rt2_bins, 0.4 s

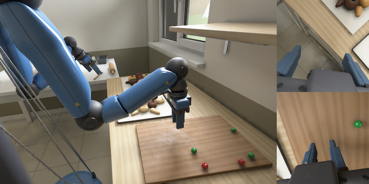R 446 -400 82, 7 -2 -100, -55 -84 -2, 30. L 438 252 173, 52 5 -85, 10 -100 0, 94. Base. Camera 12 -675 459, 59 68 -43, 74 -67 -6

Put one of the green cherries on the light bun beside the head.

0 108 68 120 132 138 128 175 128 128 128 128 128 128 0 128 128 128
